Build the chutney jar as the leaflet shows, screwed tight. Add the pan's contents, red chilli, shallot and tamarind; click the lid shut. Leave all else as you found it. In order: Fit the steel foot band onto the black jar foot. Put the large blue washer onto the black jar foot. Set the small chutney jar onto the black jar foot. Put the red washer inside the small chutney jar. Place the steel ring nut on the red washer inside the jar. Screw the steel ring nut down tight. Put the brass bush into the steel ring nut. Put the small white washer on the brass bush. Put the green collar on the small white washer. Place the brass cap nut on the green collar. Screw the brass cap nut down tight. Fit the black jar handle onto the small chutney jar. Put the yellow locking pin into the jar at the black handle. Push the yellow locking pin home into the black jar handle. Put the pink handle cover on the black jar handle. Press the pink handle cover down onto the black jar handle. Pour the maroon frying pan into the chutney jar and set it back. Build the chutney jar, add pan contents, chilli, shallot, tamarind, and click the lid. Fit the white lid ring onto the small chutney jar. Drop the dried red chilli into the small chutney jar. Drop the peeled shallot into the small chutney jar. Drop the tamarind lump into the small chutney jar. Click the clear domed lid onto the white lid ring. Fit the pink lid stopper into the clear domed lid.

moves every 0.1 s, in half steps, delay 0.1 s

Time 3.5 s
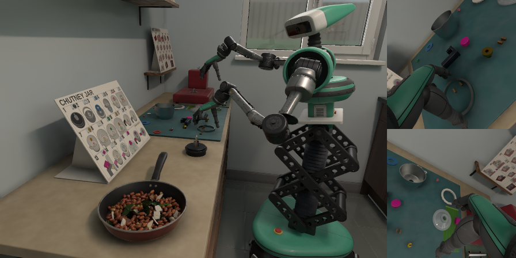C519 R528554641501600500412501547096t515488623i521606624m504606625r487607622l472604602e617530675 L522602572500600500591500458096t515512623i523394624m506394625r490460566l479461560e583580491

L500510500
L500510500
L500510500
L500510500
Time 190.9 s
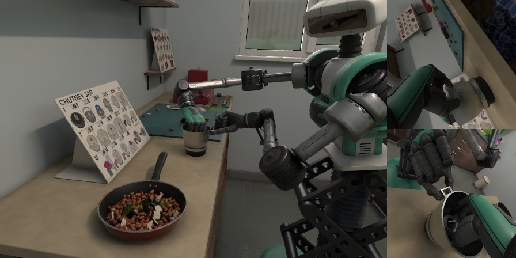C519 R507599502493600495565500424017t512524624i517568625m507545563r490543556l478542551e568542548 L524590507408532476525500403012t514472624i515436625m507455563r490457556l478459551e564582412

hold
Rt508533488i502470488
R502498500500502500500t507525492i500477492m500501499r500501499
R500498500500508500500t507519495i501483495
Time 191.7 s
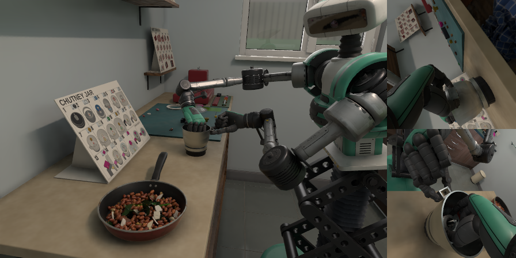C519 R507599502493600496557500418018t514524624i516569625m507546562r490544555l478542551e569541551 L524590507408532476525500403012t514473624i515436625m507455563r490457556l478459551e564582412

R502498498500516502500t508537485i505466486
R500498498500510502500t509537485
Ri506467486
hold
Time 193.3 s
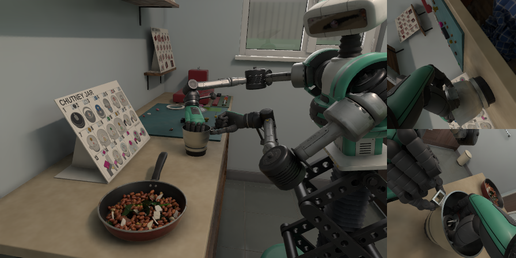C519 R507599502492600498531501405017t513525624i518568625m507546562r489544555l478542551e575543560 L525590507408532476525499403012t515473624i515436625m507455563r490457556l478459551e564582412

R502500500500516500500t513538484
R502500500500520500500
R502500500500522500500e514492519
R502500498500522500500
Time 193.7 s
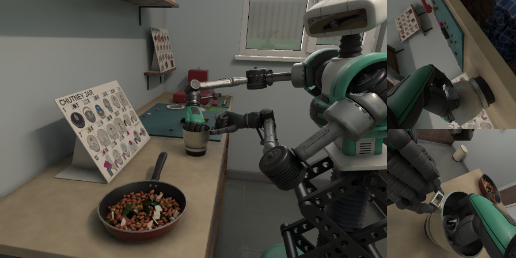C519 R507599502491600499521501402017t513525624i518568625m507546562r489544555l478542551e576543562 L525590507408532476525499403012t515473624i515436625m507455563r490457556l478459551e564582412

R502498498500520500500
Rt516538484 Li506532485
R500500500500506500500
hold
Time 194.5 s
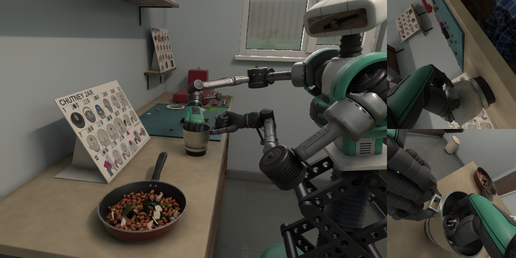C519 R507599502491600500509501400017t514524624i518568625m507546562r489544555l478542551e578542565 L525589507408532476525500403013t515473624i516437625m507455563r490457556l478459551e564582412

R502500500500516500500t516538483
hold
hold
hold
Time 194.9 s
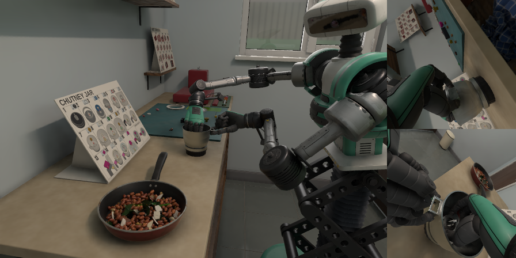C519 R507599502491600500502500400018t514524624i518568625m507546562r489544555l478542551e580542566 L525589506408532476525500403013t515474624i516437625m507455563r490457556l478459551e564582412

R500500500500500500500
hold
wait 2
Rt511524492i501477492
R502500498500506500500t502504499i500496499
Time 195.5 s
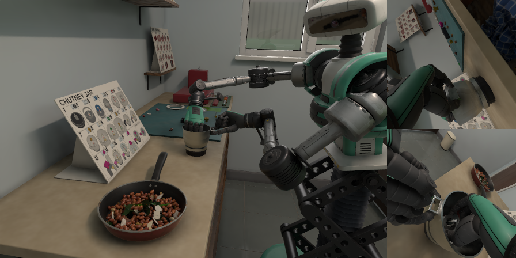C519 R507599502491600500503500400018t514524624i518568625m507546562r489544555l478542551e580542566 L525589506408532476525500403013t515474624i516437625m507455563r490457556l478459551e564582412

Rt500499500i500501500
Rt501499500i500502500
Rt502500500i500503500
Rt502499500i500503500
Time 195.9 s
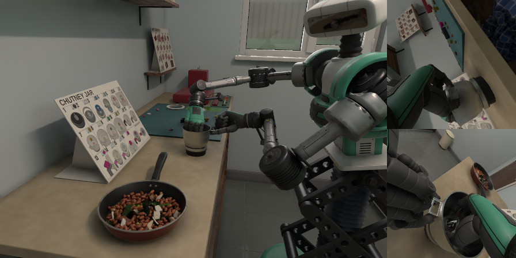C519 R507599502491600500501500400022t513521624i519570625m507546562r489544555l478542551e580542566 L525589507408532476525500403012t515473624i516436625m507455563r490457556l478459551e564582412

R500498500500502500500t501493499i499507500m500499503r500498502l500499502
Rt501493500i498506501m500499506r500499504l500499503
Rt500496500i497504500m500500507r500499504l501498506
Rt501500500i498500500m500500506r501497504l501499503
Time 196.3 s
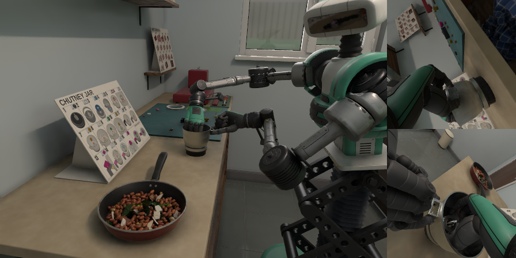C519 R507599502491600500500500400030t515515624i517577626m507545566r490542558l478541553e580542567 L524589507408532476525500403012t515473624i516436625m507455563r490457556l478459551e564582412

Rt501502500m500499505r501497504l501498504
Rt500502500i499499500m500499504r500498504l501499503
R500500500t500502501i499500500m500499503l501499503
Rt500501500r500500502l500500502
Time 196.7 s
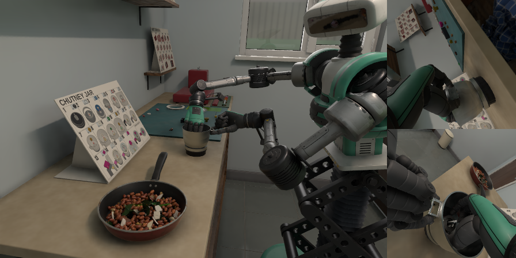C519 R507599502491600500500500400028t515517624i515576625m507544573r490539563l479539558e580541567 L524589507408532476525500403012t515473624i516436625m507455563r490457556l478459551e564582412

Rm500500502
Rr500501501
R502492500r500501501
R502470500m499500501
R500448500
R500436500
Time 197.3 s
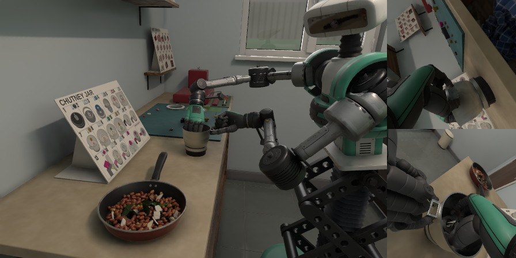C519 R507596502491600500500500400027t515517624i515576625m506544575r490540566l478539559e580541567 L524589507408532476525500403012t515473624i516436625m507455563r490457556l478459551e564582412

R500432500
R500432498m500500499e498468502 Lt507462483
R502444498
R502470500
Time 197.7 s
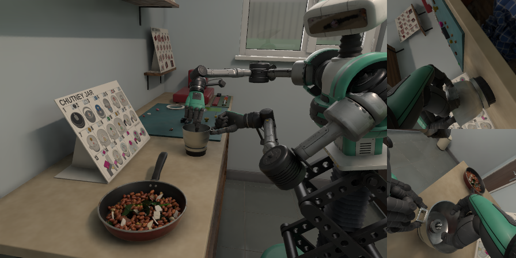C519 R507582502491600500500500400027t515517624i515576625m506544575r490540566l478539559e580535568 L524589507408532476525500403012t515473624i516436625m507455563r490457556l478459551e564582412

hold
R500498500
hold
hold
R504480522500508500500t500501500i500498500
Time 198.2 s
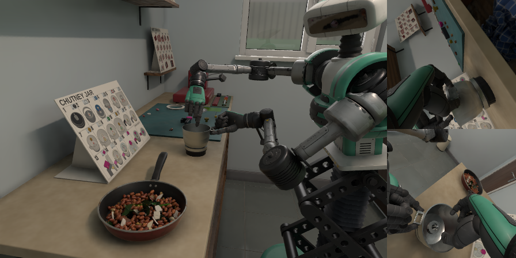C519 R507579502491600500500500400027t515517624i515576625m506544574r490540566l478539559e580533568 L524589507408532476525500403012t515473624i516436625m507455563r490457556l478459551e564582412

R506464550500516498500t500504500i500496500
R513470585500522498500t500511499i501489499m501500498r500500498l500500498
R517490609498526498500t500502500i500497500m501500500r500500501l501500500e560494551
R518500623498528496500t500498500i500502500m500500501r500500501e566496551
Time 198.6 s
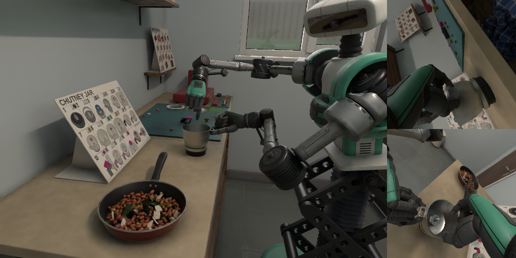C519 R508574512492600501490500400021t515521624i515572625m506543573r490540565l478539559e585532573 L524589507408532476525500403012t515473624i516436625m507455563r490457556l478459551e564582412

R518500623498528496500l500500501e564496543
R518500623500528496500
R518498623500528498500
R518500623500528498500
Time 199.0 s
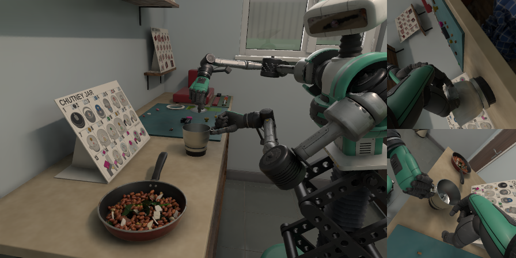C519 R512573538494600501470499405024t515520624i515574625m506543574r490540566l479539559e599531583 L524589507408532476525500403012t516473624i516436625m507455563r490457556l478459551e564582412

R518498623500528498500
R518498621500528496500
R518502621500528496500e533492511
R516508621500528498500
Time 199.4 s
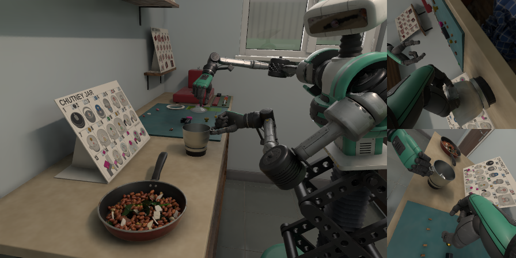C519 R516574565496600501451499413024t515520624i515574625m506543574r490540566l478539559e609532588 L524589507408532476525500403012t516473624i516436625m507455563r490457556l478459551e564582412

R516518619500530498500
R515540611498530498500
R514562601500528498500
R513580587500528498500
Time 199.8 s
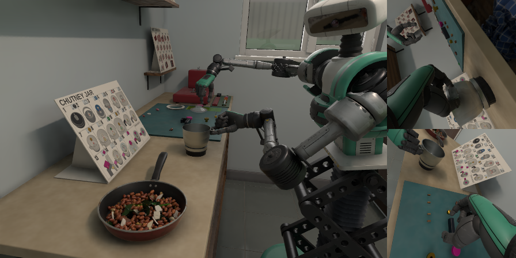C519 R519578590498600500433499426024t515520624i515574625m506543574r490540566l478539559e614532589 L524589507408532476525500403012t516473624i516436625m507455563r490457556l478459551e564582412

R510588571500526498500
R506576554500522498500
R503554538502516500500
R502528520502508500500
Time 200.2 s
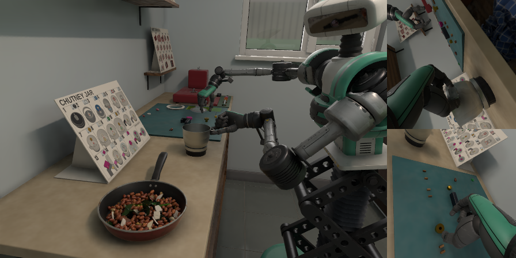C519 R522595606500600499420500439024t515520624i515574625m506543574r490540566l478539559e613537588 L524589507408532476525500403012t516473624i516436625m507455563r490457556l478459551e564582412

hold
hold
hold
hold
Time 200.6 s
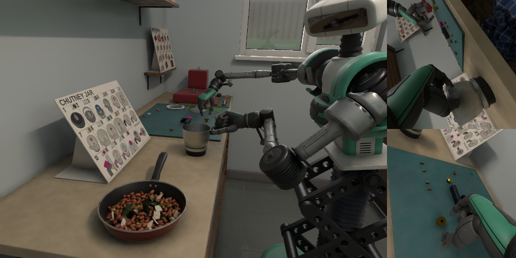C519 R522599609501600500418501442024t515520624i515574625m506543574r490540566l478539559e613538588 L524589507408532476525500403012t516473624i516436625m507455563r490457556l478459551e564582412

hold
R503512490e508494503
R507522483
R507526485
R503522494
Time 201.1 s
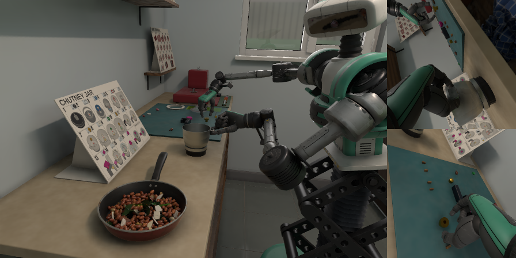C519 R522601607500600501418501442024t515520624i515574625m506543574r490540566l478539559e614537589 L524589507408532476525500403012t515473624i516436625m507455563r490457556l478459551e564582412

R500514500
R500506500
hold
hold
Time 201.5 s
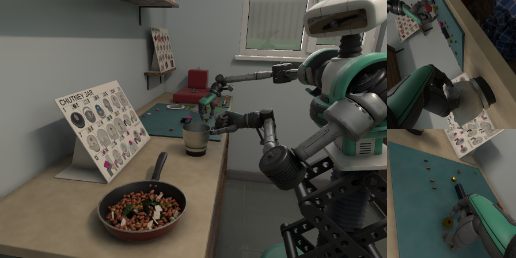C519 R523605606500600500418501442024t515520624i515574625m506543574r490540566l478539559e614538589 L524589507408532476525500403012t516473624i516436625m507455563r490457556l478459551e564582412

Rt500503500i500498500
Rt500505500i500495500 Lt508462483
hold
Rt500504500i500495500
Rt500503500i500495500
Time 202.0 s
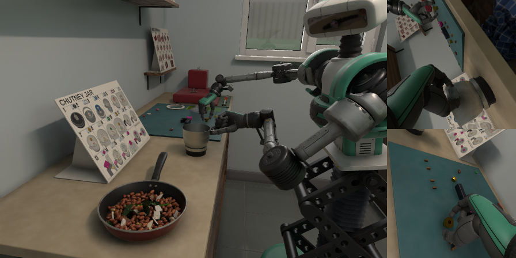C519 R523605606500600500418501442017t515524624i516570625m506543574r490540566l478539559e614538589 L524589507408532476525499403012t516473624i516436625m507455563r490457556l478459551e564582412

Rt500503500
Rt500503500i500495500
Rt500503500i500495500
Rt499503500i499499500
Rt500501500i500497499
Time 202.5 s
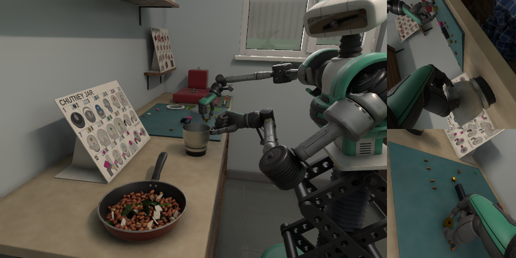C519 R523605606500600500418501442012t515527624i516565626m506543574r490540566l478539559e614538589 L524589507408532476525499403012t516472624i516436625m507455563r490457556l478459551e564582412

Rt500505499i500493498m500500499r500500499l501500499
Rt501509498i502488497m500500497r500500497l501500497
Rt501511497
Rt501511497i502488497m500500497r500500497l501500497
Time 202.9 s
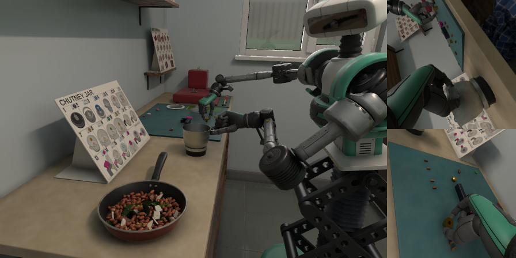C519 R523605606500600500418501442010t515528624i515564625m506543573r490540565l479539558e614538589 L524589507408532476525499403012t516472624i516436625m507455563r490457556l478459551e564582412

Rt501511497m500500497r500500497l501500497
Rm500500497r500500497
Rm500500497r500500497l500500498
R500496500t501509498i501489497m500500497r500500497l500500498
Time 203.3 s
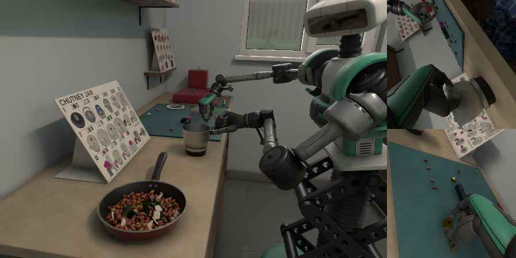C519 R523605606500600500418500442010t515529624i516564626m506544569r491540561l480539555e614538589 L524589507408532476525499403012t516472624i516436625m507455563r490457556l478459551e564582412

R500482498t500505499i500493498m500500497l500501498
R499462492t500504499i500494498r499501499l500501499
R496440472m500501499r499502500l500502500
R492424450l500501501
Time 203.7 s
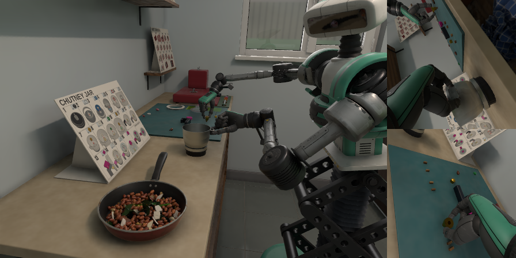C519 R523601606500600500418501442011t515528624i515564626m506544566r490540558l479540552e615537589 L524589507408532476526499403012t516472624i516436625m507455563r490457556l478459551e564582412

R491414439t501506499i501494499m500500501
R490410431
R488416421t501508498i501493498
R487428409t500509498i501491498m500500499r500501499l500500499
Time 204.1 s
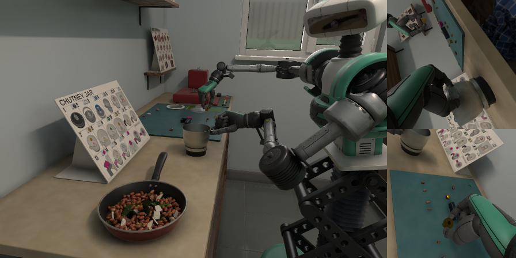C519 R521584594500600501418500442011t515528624i515564626m506544566r490542559l479541553e620533590 L524589507408532476526499403012t516472624i516436625m507455563r490457556l478459551e564582412

R484446399i501490497m500501498r500501498e492486499
R483466391t501510497i502489497l500501498e486488497
R483484385t501509498i502491497m500501498r500501498e478490496
R482494383t500506499i501494499m500500499r500500499
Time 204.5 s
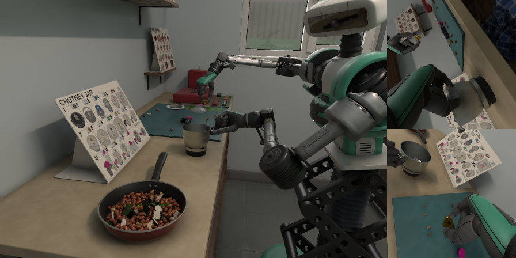C519 R517572573500600501418500442011t515528624i515563625m506545564r490542557l478541552e619530590 L524589507408532476526499403012t516472624i516436625m507455563r490457556l478459551e564582412

R480498383t500505499i500495499m500500501r500500501l501499501
R480498383m500499502r500499502l501499502
R480500383
R480500383m500500502e446494480
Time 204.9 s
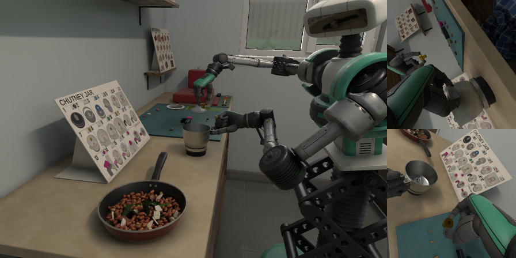C519 R513571548500600500418500442011t515528624i515564626m506544565r490542558l479541552e612530588 L524589507408532476526499403012t516472624i516436625m507455563r490457556l478459551e564582412

R480500383500500500500r500500501l500500501e444490476
R483498385
R482498383
R483504389
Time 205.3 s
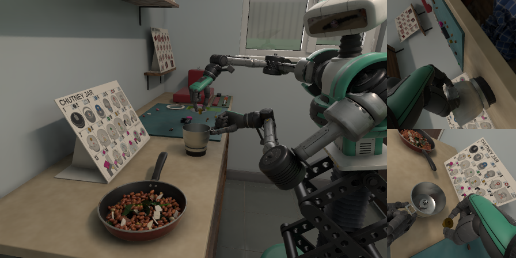C519 R509571523500600500418500442011t515528624i515564626m506544566r490542559l478541553e599528583 L524589507408532476526499403012t516472624i516436625m507455563r490457556l478459551e564582412

R485524411
R489544439500502500500t500507498i501493498e464508473
R496552470t500508498i501492498m500500499r500500499l500500499e483510485
R499546490t501509498i502491497m500500498r500501498
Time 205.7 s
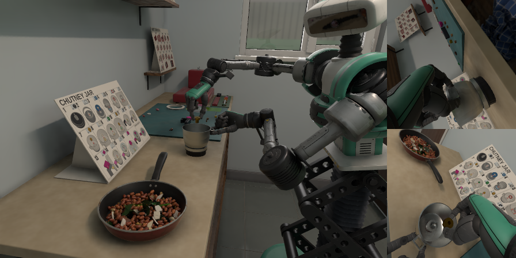C519 R506576503501600500418501443011t515528624i515564626m506544566r490542559l478541554e588529575 L524589507408532476525499403012t516472624i516436625m507455563r490457556l478459551e564582412

R500528500t500507499i501492498l500501498
Rt501505499i501495499l501500499
Rm500500501r500499501l501500501
Rm500500502
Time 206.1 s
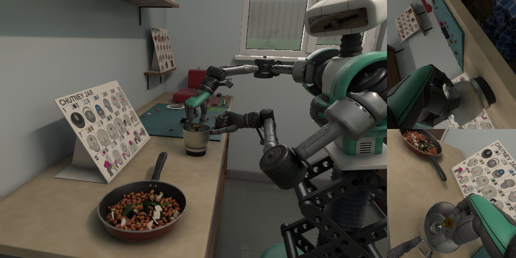C519 R506582502501600500418500443011t515528624i515564626m507544564r490543557l478541552e587531575 L524589507408532476526499403012t516472624i516436625m507455563r490457556l478459551e564581412

Rt500505499
R500502500
R500506500
R502510500
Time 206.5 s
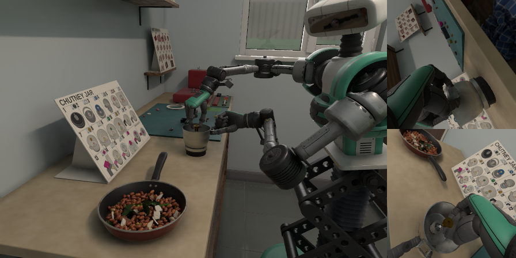C519 R506582502500600500418500443011t515528624i516564626m507544566r490542559l479541553e587531575 L524589507408532476526499403012t516472624i516436625m507455563r490457556l478459551e564581412

R502510500
R500510500
R500510500
R500510498
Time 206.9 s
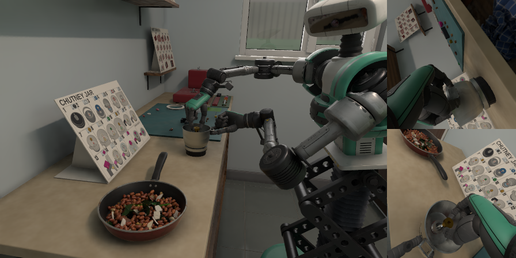C519 R506585502500600500418500443011t515528624i516564626m507544566r490542559l479541553e587532575 L524589507408532476526499403012t516472624i516436625m507455563r490457556l478459551e564581412

R500510500500500502500
R500512500
R502512500
R502510500
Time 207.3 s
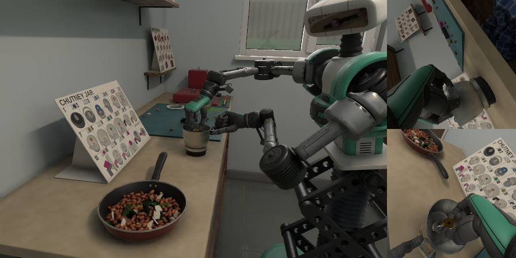C519 R506587502500600500418500443011t515528624i516564626m507544566r490542559l479541553e587533575 L524589507408532476525499403012t516472624i516436625m507455563r490457556l478459551e564581412

R500508500
R500510500
R500510500
R500510500
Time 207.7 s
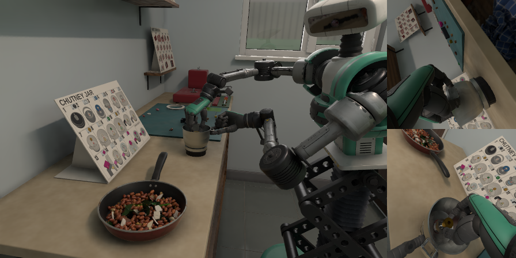C519 R506589502500600500418500443011t515528624i516564626m507544566r490542559l479541553e587534575 L524589507408532476525499403012t516472624i516436625m507455563r490457556l478459551e564581412

R500510500
R500510500
R500510500
R500510500
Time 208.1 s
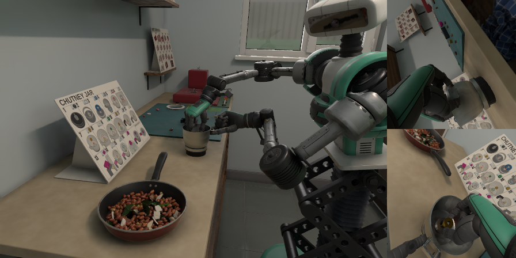C519 R506592502500600500418500443011t515528624i516564626m507544566r490542559l479541553e587535575 L524589507408532476525499403012t516472624i516436625m507455563r490457556l478459551e564581412

R500510500
R500508500
R500508500
R500506500
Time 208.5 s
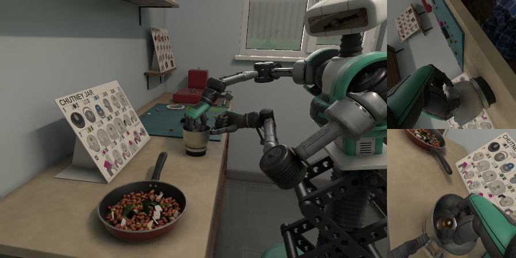C519 R506594502500600500418500443011t515528624i516564626m507544566r490542559l479541553e587536575 L524589507408532476525499403012t516472624i516436625m507455563r490457556l478459551e564581412

R500506500
Rt501506498i500494498l500499501
Rt501507498i500493498
Rt501509498i501492498m500500499r500501499l500500499
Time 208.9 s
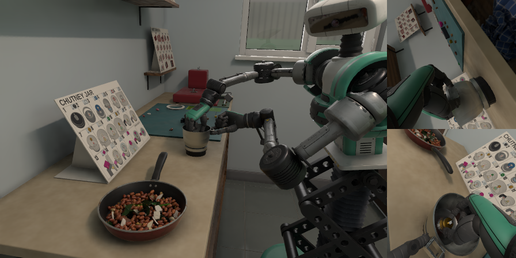C519 R506595502499600500418500443011t515528624i515564626m507544566r490542559l479541553e587537574 L524589507408532476525499403012t516472624i516436625m507455563r490457556l478459551e564581412

R500500500m500500498r500501498
Rt501506499i501494499 Lt505471490i503526490
Rt500502499i500498499m500500501r500499500l500500501 Lt502490498i501509498
Rt500499500i500501500r500499501 L500498500t501500500i502500500
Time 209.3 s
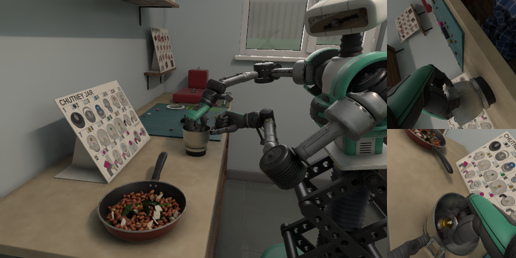C519 R506595502499600500418500443010t515528624i515564626m507544565r490542557l478541552e587537574 L525590507408532476525499403012t515472624i515436625m507455563r490457556l478459551e564582412

Rt500498500i500501500 Lt501501500i501499500
Rt500498500i500502500r500500501 Lt501501500i501499500
Rt500497500i500502500 Lt500502500i500498500
Rt500498500 Lt500506500i500495500m500500502r500501501l500501501
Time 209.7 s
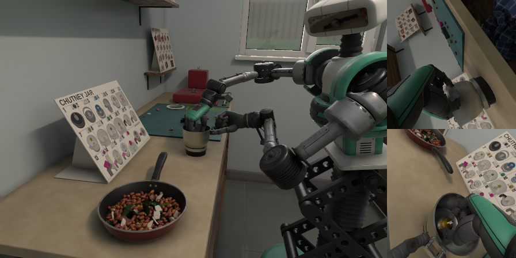C519 R506595502499600500418500443013t515526624i515566626m507544566r490541559l478541553e587537574 L524589507408532476526500403016t516475624i516433626m507455563r490457556l478459551e564582412

Rt500501500l500499500 Li499493500m500501506r500502504l500501504
Rt500501500 Lt500503500i499496500m500502507r500501503l500501503
Li499499500m499501507r500501507l501501506
Lm499500506l501501504
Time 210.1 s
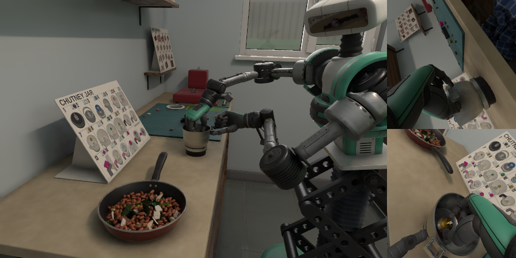C519 R506595502500600500418500443015t515525624i515567626m507544566r490541559l478540554e587537574 L524589507408532476526500403023t515480624i516427626m507456568r490459559l478460554e564582412

Lr500501505l501501504
Lr500500502
hold
L504498502m500500501r500500501
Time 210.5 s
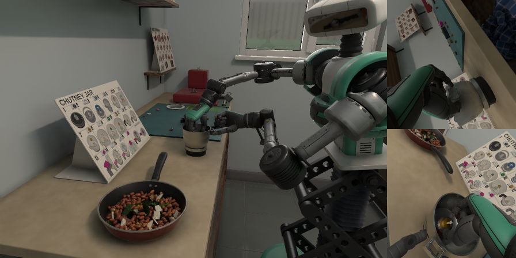C519 R506595502500600500418500443015t515526624i515567626m507544566r490541559l478540554e587537574 L524589507408532476526500403023t515480624i515427626m506457574r490460565l479461559e564582412

L523492506
L543480511
L547458512
L537432511
